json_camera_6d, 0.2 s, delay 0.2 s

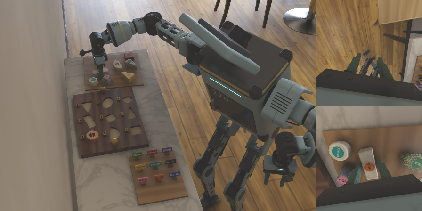R -320 -186 2268, -1 73 68, -33 -64 69, 44. L 437 288 1548, -1 73 68, -99 -12 11, 48. Base. Camera 1441, 1 -73 -68
{"right": {"position": [-0.320, -0.186, 2.268], "rotation": [-0.943, 0.220, -0.250, -0.333, -0.645, 0.688], "gripper": 0.044}, "left": {"position": [0.437, 0.288, 1.548], "rotation": [-0.162, 0.669, -0.726, -0.987, -0.116, 0.114], "gripper": 0.048}, "base": [0.000, 0.000, 0.000]}

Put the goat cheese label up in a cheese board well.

{"right": {"position": [-0.320, -0.193, 2.261], "rotation": [-0.943, 0.219, -0.250, -0.333, -0.645, 0.688], "gripper": 0.025}, "left": {"position": [0.437, 0.288, 1.548], "rotation": [-0.162, 0.669, -0.726, -0.987, -0.116, 0.114], "gripper": 0.048}, "base": [0.000, 0.000, 0.000]}
